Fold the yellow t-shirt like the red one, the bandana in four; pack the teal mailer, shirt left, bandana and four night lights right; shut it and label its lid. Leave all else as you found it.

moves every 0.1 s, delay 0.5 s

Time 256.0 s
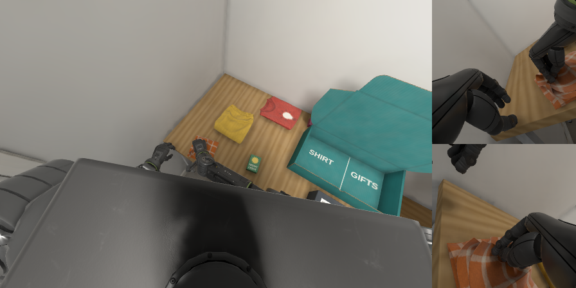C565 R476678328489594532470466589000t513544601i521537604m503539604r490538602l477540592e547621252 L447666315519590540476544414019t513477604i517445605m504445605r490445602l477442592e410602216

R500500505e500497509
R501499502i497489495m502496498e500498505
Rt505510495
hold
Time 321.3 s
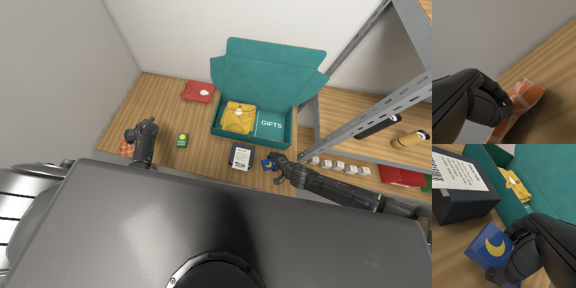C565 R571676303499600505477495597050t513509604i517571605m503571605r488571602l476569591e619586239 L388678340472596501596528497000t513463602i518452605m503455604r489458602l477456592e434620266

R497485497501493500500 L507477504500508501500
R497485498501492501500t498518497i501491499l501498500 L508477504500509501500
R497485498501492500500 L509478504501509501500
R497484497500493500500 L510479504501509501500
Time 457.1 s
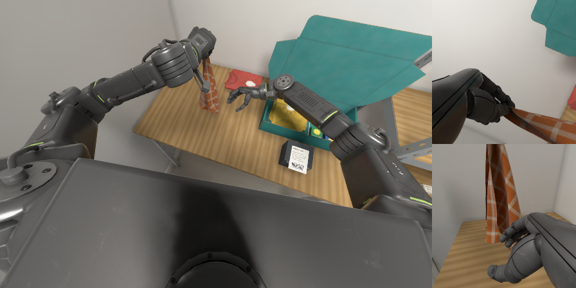C565 R520624353438568461436485575039t512514604i517565605m504565605r489565602l477567592e592583288 L493575364497575566442553438000t510458602i519458605m501456608r489462602l477460592e410576309

R509505494493515513500
R508506493493515513500
R507507493493514512500
R506508492493514512500
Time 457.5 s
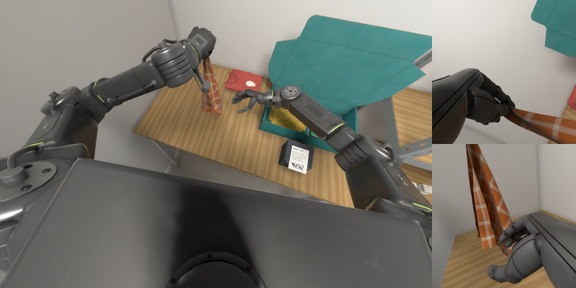C565 R524624351423555467452483586039t512514604i517565605m504565605r489566602l477567592e597588280 L493575364497575566442553438000t510458602i519458605m501456608r489462602l477460592e410576309

R506509493493515513500
R505509493493515513500e494523473
R504510493493515513500e490524473
R503510492493514512500e487524473
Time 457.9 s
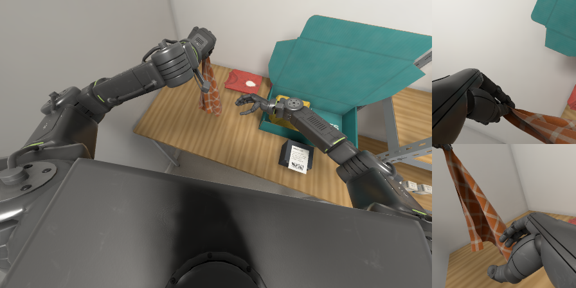C565 R527626350411541478470485594039t512514604i517565605m504565605r489566602l477567592e599594272 L493575364497575566442553438000t510458602i519458605m501456608r489462602l477460592e410576309

R501509493494513511500e486521476
R500508493495511509500e486519479
R499507494496509508500e486516483
R500506495497507506500e488513486
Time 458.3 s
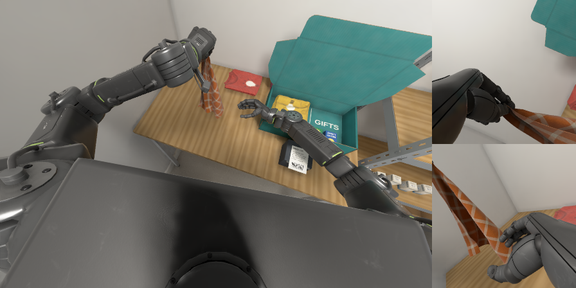C565 R529628349404526491488490599039t512514604i517565605m504565605r489566602l477567592e599600264 L493574364497575566442553438000t510458602i519458605m501456608r489462602l477460592e410576309

R500504497498505505500e490509491
R500502498498503503500e494506494
R499501498499502502500
hold
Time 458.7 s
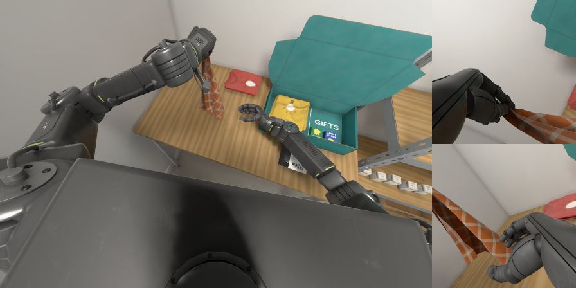C565 R529631347401514504503497600039t512514604i517565605m504565605r489566602l477567592e595607255 L493574364497575566442553438000t510458602i519458605m501456608r489462602l477460592e410576309

hold
R500499499
hold
hold
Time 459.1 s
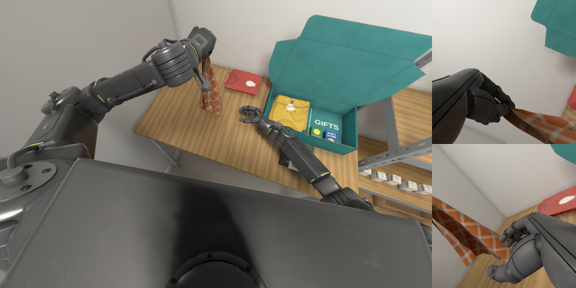C565 R529632347401509509509500600039t512514604i517565605m504565605r489566602l477567592e592610251 L493574364497575566442553438000t510458602i519458605m501456608r489462602l477460592e410576309

hold
hold
hold
hold
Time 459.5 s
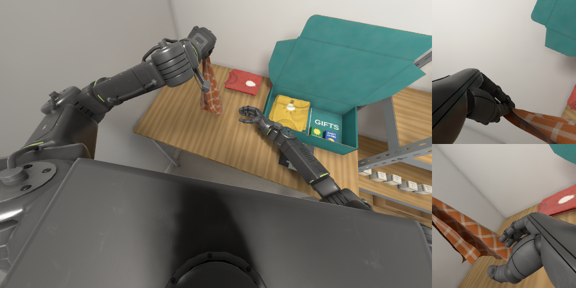C565 R529632346401509509509500600039t512514604i517565605m504565605r489566602l477567592e592611251 L493574364497575566442553438000t510458602i519458605m501456608r489462602l477460592e410576309

hold
hold
hold
hold
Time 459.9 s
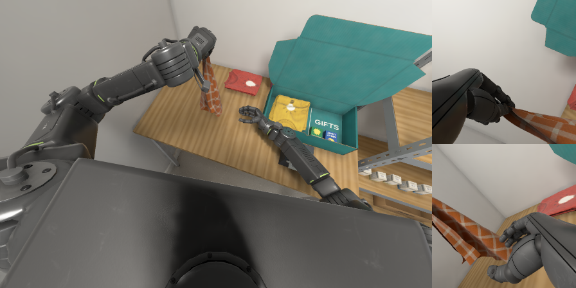C565 R529632346401509509509500600039t512514604i517565605m504565605r489566602l477567592e592611251 L493574364497575566442553438000t510458602i519458605m501456608r489462602l477460592e410576309

hold
hold
hold
hold
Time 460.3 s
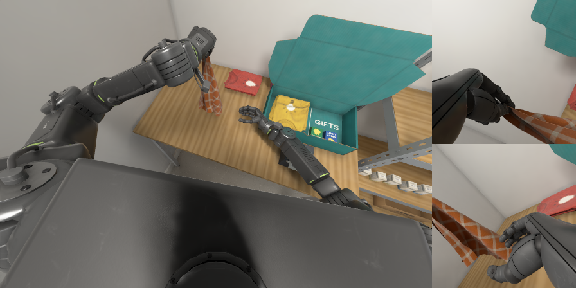C565 R529632346401509509509500600039t512514604i517565605m504565605r489566602l477567592e592611251 L493574364497575566442553438000t510458602i519458605m501456608r489462602l477460592e410576309

hold
hold
hold
hold
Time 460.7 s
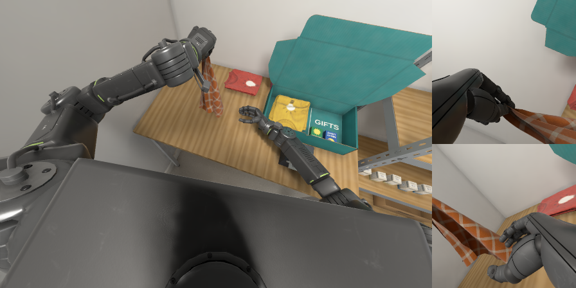C565 R529632346401509509509500600039t512514604i517565605m504565605r489566602l477567592e592611251 L493574364497575566442553438000t510458602i519458605m501456608r489462602l477460592e410576309

hold
hold
hold
hold
hold
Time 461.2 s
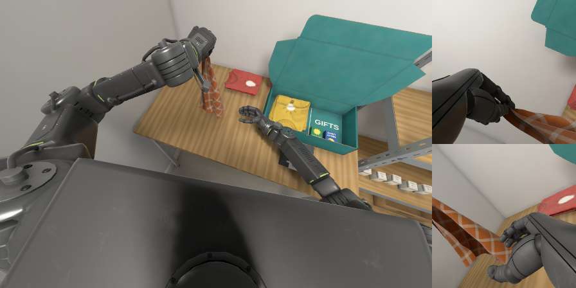C565 R529632346401509509509500600039t512514604i517565605m504565605r489566602l477567592e592611251 L493574364497575566442553438000t510458602i519458605m501456608r489462602l477460592e410576309

hold
hold
hold
hold
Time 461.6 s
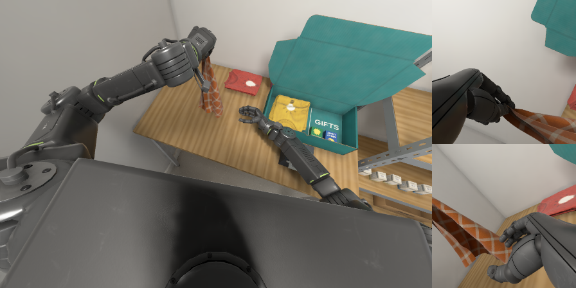C565 R529632346401509509509500600039t512514604i517565605m504565605r489566602l477567592e592611251 L493574364497575566442553438000t510458602i519458605m501456608r489462602l477460592e410576309

hold
hold
hold
hold
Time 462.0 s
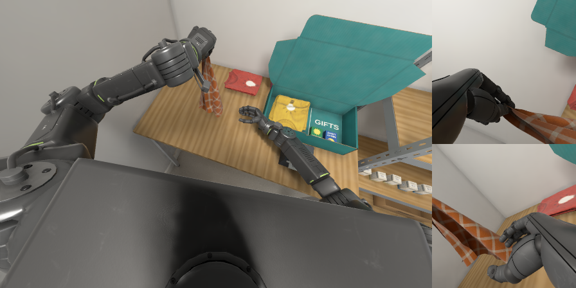C565 R529632346401509509509500600039t512514604i517565605m504565605r489566602l477567592e592611251 L493574364497575566442553438000t510458602i519458605m501456608r489462602l477460592e410576309

hold
hold
hold
hold
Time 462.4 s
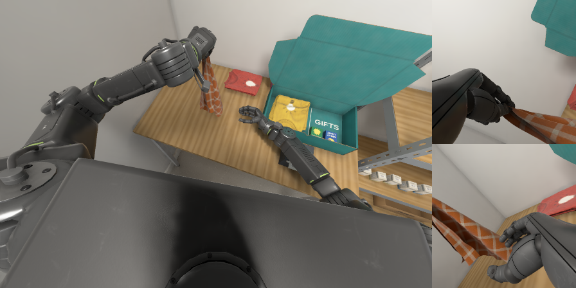C565 R529632346401509509509500600039t512514604i517565605m504565605r489566602l477567592e592611251 L493574364497575566442553438000t510458602i519458605m501456608r489462602l477460592e410576309

hold
hold
hold
hold
hold
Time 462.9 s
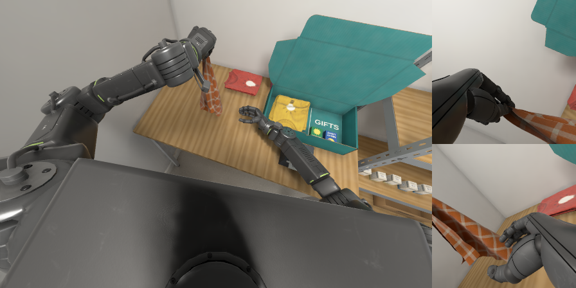C565 R529632346401509509509500600039t512514604i517565605m504565605r489566602l477567592e592611251 L493574364497575566442553438000t510458602i519458605m501456608r489462602l477460592e410576309

hold
hold
hold
hold
hold
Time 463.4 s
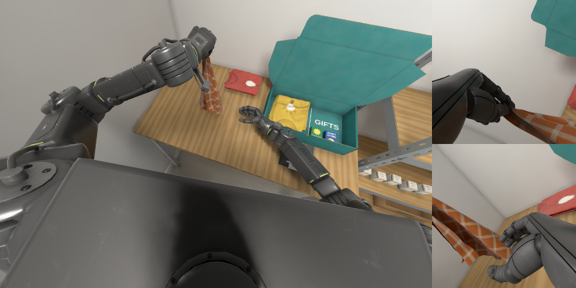C565 R529632346401509509509500600039t512514604i517565605m504565605r489566602l477567592e592611251 L493574364497575566442553438000t510458602i519458605m501456608r489462602l477460592e410576309

hold
hold
hold
hold
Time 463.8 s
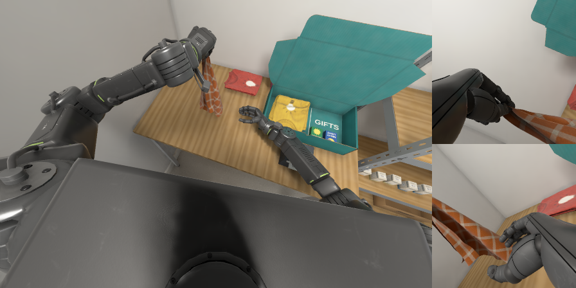C565 R529632346401509509509500600039t512514604i517565605m504565605r489566602l477567592e592611251 L493574364497575566442553438000t510458602i519458605m501456608r489462602l477460592e410576309

hold
hold
hold
hold
R499499499 L500499499501501500500
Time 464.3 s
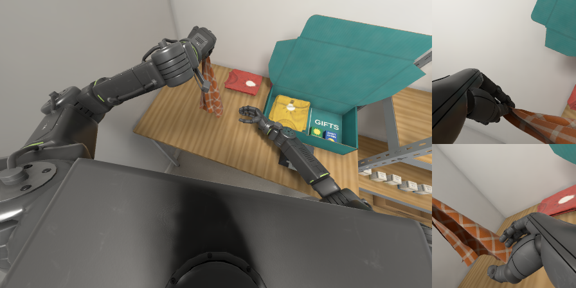C565 R529632346401509509509500600039t512514604i517565605m504565605r489566602l477567592e592611251 L493574364497575566442553438000t510458602i519458605m501456608r489462602l477460592e410576309

R498499500 L500499499501502500500
R495499500 L500499499500504500500
R492500501t500501500i500499500r500499500l500499500 L499499498500505500500
R489500502500500501500m500499500 L499500499500508500500
R487499503l500499500 L499500499500510500500
R485499503t500505500i500497500m500498500r500499500 L499500499500511500500
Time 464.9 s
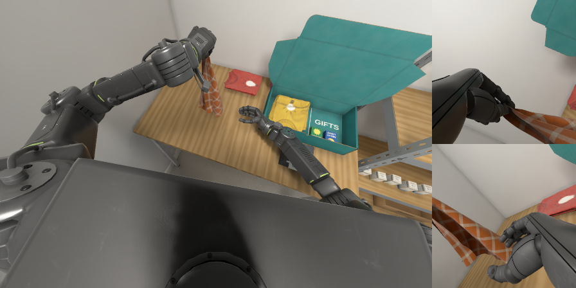C565 R529632346401509509509500600039t512514604i517565605m504565605r489566602l477567592e592611251 L493574364497575566442553438000t510458602i519458605m501456608r489462602l477460592e410576309

R485499503500500501500t501500500i500499500m499500500r500499500l500499500 L498499499500511499500
R485500503t500505500i500497500m500498500 L499499498500512499500
R485499503500500501500t500499500i500499500m500499500r500499500l500498500 L499499499500512499500
R485499503500500501500t499500500i501500500r500499500 L499500499500512500500
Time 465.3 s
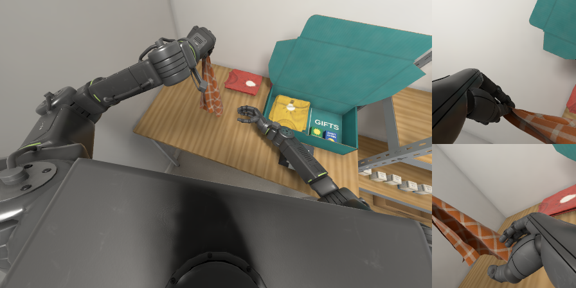C565 R527632347401509509509500600038t512514604i517564605m504565605r489565602l477567592e590611251 L493574364500575566439553441000t510458602i519459605m501456608r489462602l477460592e408575308

R484499503t500499500i500501500m500499500r500498500 L499499499500512500500
R484500503501500501500 L499499499500512500500e487486494
R485500503501500501500i500499500l500499500 L499499499500512500500
R485500503500500502500t500505500i500497500m500499500 L499500499500512500500
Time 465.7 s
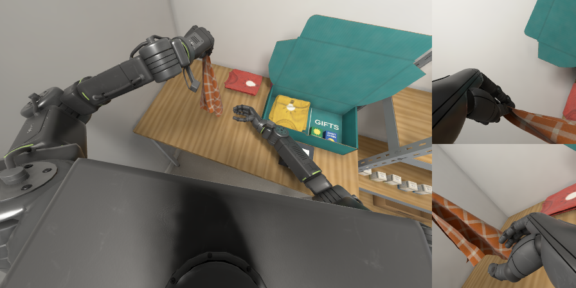C565 R522632348401507509509500600034t513516604i517562605m503563605r489564602l477566592e587612253 L493574364509575566432553449000t510458602i519459605m501456608r489462602l477460592e403573305

R486499503t500501500i500499500r500499500 L499499499500511499500
R487499503500500501500t500504500i500498500m500498500 L499499499500510499500
R490499502t500499500i500501500m500499500 L499499499500508499500
R492499501 L500499499500506500500
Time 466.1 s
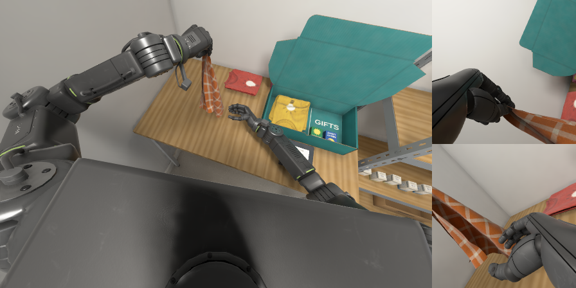C565 R517632350401506509509500600033t512517604i518562605m503562605r489562602l477564592e584614255 L494574364518575564426553459000t510458602i519459605m501456608r489462602l477460592e399570303

Ri500501500m500501500e498499504 L500499498500504500500
hold
R500500499
hold
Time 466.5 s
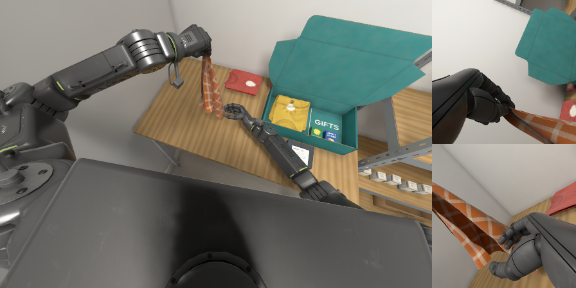C565 R512633351401504509509500600029t513519604i518560605m503561605r489561602l477564592e580615257 L493574364527575561421553469000t510458602i519459605m500456608r489462602l477460592e396566301

L501499499
hold
hold
hold
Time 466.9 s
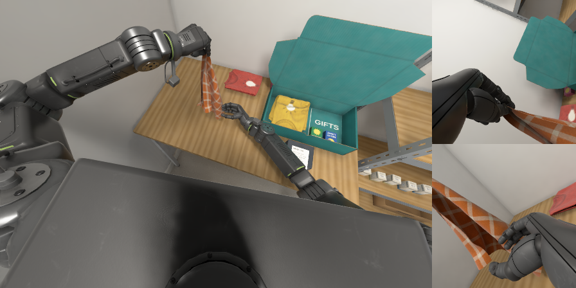C565 R510633352401504509509500600030t512518604i518561605m503561605r489561602l477564592e579615258 L493574364530575559420553474000t510458602i519459605m500456608r489462602l477460592e395564301

hold
hold
hold
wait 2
R500499500500499501500
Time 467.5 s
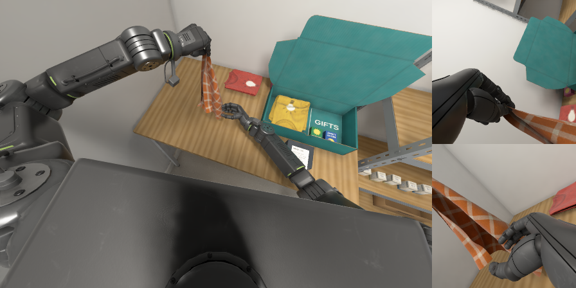C565 R510633352401504509509500600030t512518604i518561605m503561605r489561602l477564592e578615258 L493574364530575559420553474000t510458602i519459605m500456608r489462602l477460592e395564301

R498499501
R496499503500497501500
R493499503500495500500t500499500
R491499505500493500500
R489499505500493500500r500501500
R488499506500493500500
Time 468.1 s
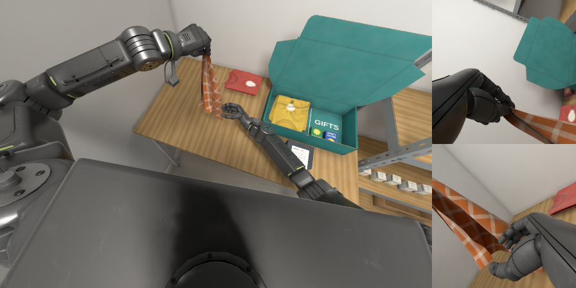C565 R510633352400504509509500600030t512518604i518561605m503561605r489561602l477564592e578615258 L493574364530575559420553474000t510458602i519459605m500456608r489462602l477460592e395564301

R486499506500493500500
R485499505500493500500
R484499504500494500500
R483499502500495500500
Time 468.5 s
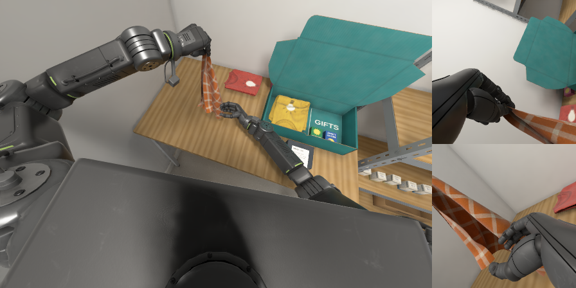C565 R507633353400503504504500600031t512518604i518561605m503561605r489561602l477564592e577614261 L493574364530575559420553474000t510458602i519459605m500456608r489462602l477460592e395564301

R482499500501496500500
R485500498
R489500498
R495500498500499500500
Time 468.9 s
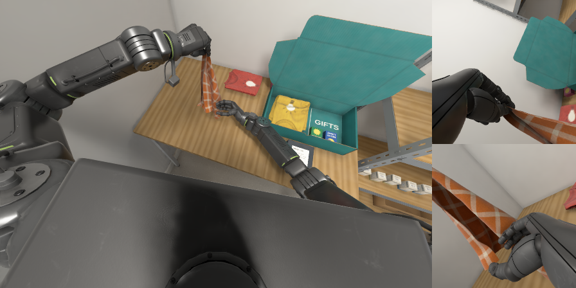C565 R503633355400503496496500600031t512517604i518561605m503561605r489562602l477564592e573612267 L493574364530575559420553474000t510458602i519459605m500456608r489462602l477460592e395564301

R498499498
hold
hold
hold
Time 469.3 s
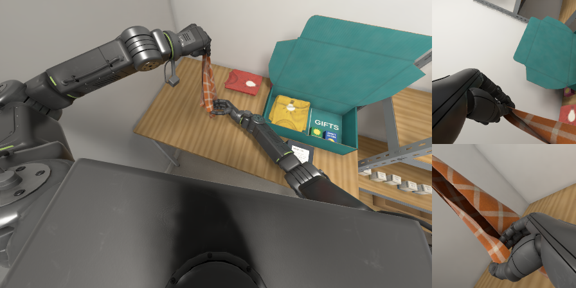C565 R497633356400503491491500600031t512517604i518561605m503561605r489562602l477564592e569611270 L493574364530575559420553474000t510458602i519459605m500456608r489462602l477460592e395564300

hold
hold
R502499499
Re503498503
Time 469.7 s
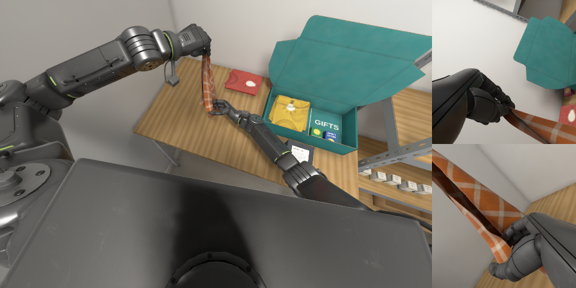C565 R496633355401503490490500599031t512517604i518561605m503561605r489562602l477564592e568611271 L493574364530575559420554474000t510458602i519459605m500456608r489462602l477460592e395564301

hold
hold
hold
hold
hold
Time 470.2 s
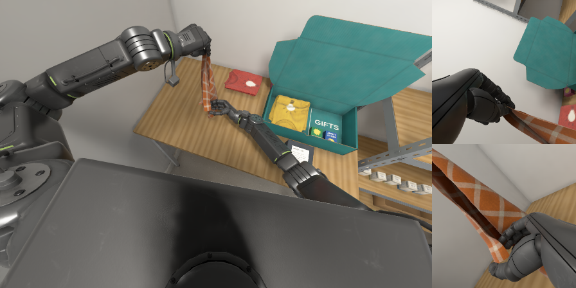C565 R495633355401503490490500599031t512517604i518561605m503561605r489562602l477564592e568611271 L493574364530575559420554474000t510458602i519459605m500456608r489462602l477460592e395564301

hold
hold
Rt500503500i500496500m500497500r500496500l499498500
Ri500498500m500499500r500493500l499493500
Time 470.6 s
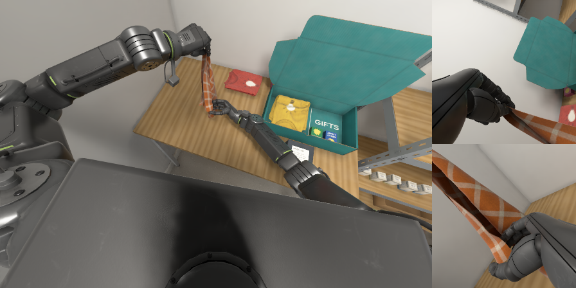C565 R496633355401503490490500599031t512517604i518561605m503561605r489562602l477564592e569611271 L493574364530575559420553474000t510458602i519459605m500456608r489462602l477460592e395564301

Rt501511498i500494499m500497499l500493500
Rt500501500i500499500m500499500r500498500l500497500
Rt501507498i500495499m500497499r500497500l500496500
Rt500498501i500500501m500498500r500501500l500501500
Rt500502500i500498500m500499500r500497500l500497500
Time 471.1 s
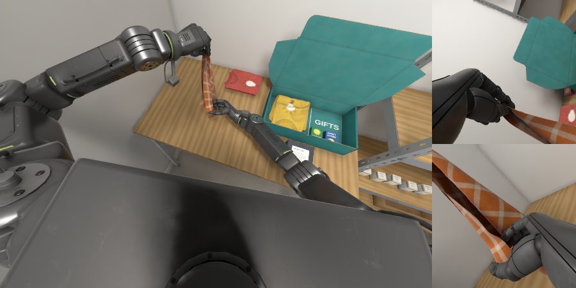C565 R496633355401503490490500599028t512519604i518559605m503560605r489560602l477562592e569611271 L493574364530575559420554474000t510458602i519459605m500456608r489462602l477460592e395564301

Rt500509498i500495499m500498500r500497500
Rt500502501i500496500m500496501l500497500
Rt500501501
Rt500497501i500501500m500498500r500499500l500499500
Rt501508498i500495499m500498499r500495500l500495500
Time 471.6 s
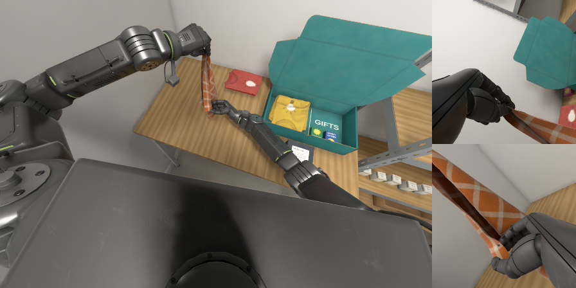C565 R496633355401503490490500599019t513525604i518555605m503557605r489555602l477556592e569611271 L493574364530575559420554474000t510458602i519459605m500456608r489462602l477460592e395564301

Rt500502500i500497500m500497500r500497500l500497500
Rt499502500i500497500m500496500r500494500l500494500
Rt499501501i500497500m500496500r500494500l500494500
Ri500496500m500495500r500494500l500494500
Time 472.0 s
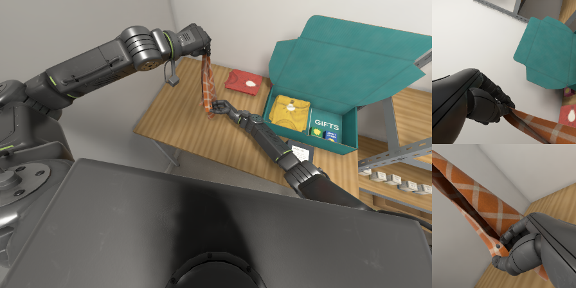C565 R496633355401503490490500599012t513528604i518551605m503553606r489552602l477553592e569611271 L493574364530575559420554474000t510458602i519459605m500456608r489462602l477460592e395564301

Rt500503500i500496500m500495500r500494499l500494500
Rt500504500i500496500m500495500r500495499l500495500
Rt500504500i500496500m500495500
Rt500505500i500495499m500495500
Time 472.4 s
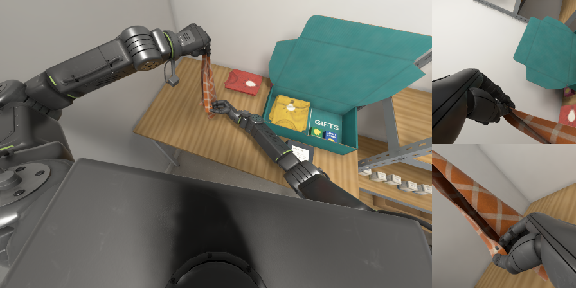C565 R496633355401503490490500599005t513531604i518548605m504550605r489547603l477548592e569611271 L493574364530575559420554474000t510458602i519459605m500456608r489462602l477460592e395564301

Rt500506500i500494498m500494500
Rt500508499
Rt501511496i499494498m500497498
Rt502522492i498489496m501493496
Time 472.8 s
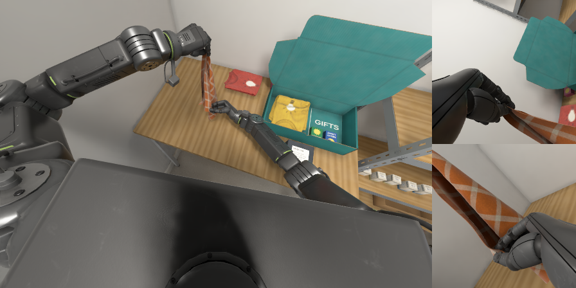C565 R496633355401503490490500599000t512533605i518545606m503544605r489539602l476541592e569611271 L493574364530575559420554474000t510458602i519459605m500456608r489462602l477460592e395564301

Rt504530487i497484493m501490495
Rm501490495
Rt504529487
hold
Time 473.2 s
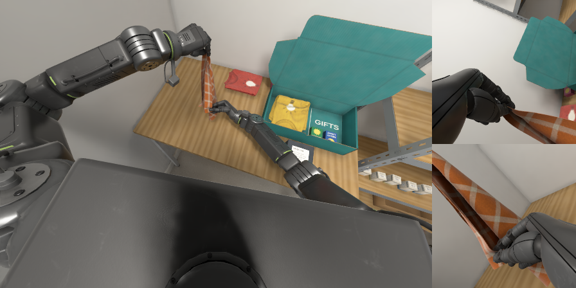C565 R496633355401503490490500599000t512533606i519543606m503541607r489539602l477540592e569611271 L493574364530575559420554474000t510458602i519459605m500456608r489462602l477460592e395564301

hold
hold
hold
hold
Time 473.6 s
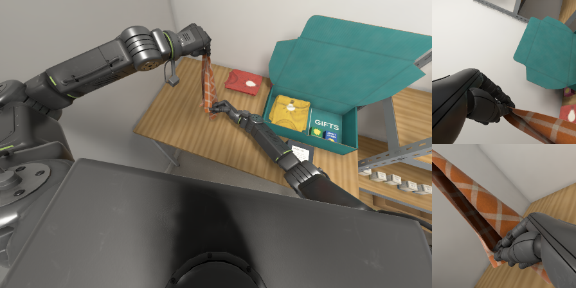C565 R496633355401503490490500599000t513536606i519541605m506541607r489538602l477540592e569611271 L493574364530575559420554474000t510458602i519459605m500456608r489462602l477460592e395564301

hold
hold
hold
hold
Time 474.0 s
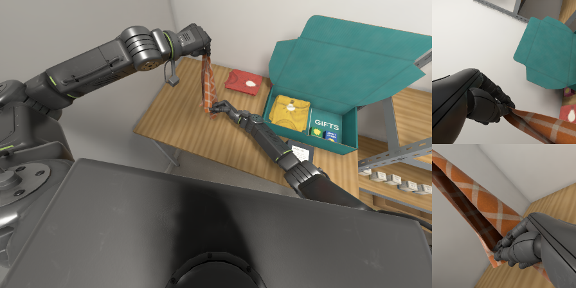C565 R496633355401503490490500599000t513536606i519541605m506541607r489538602l477540592e569611271 L493574364530575559420554474000t510458602i519459605m500456608r489462602l477460592e395564301

hold
hold
hold
hold
hold
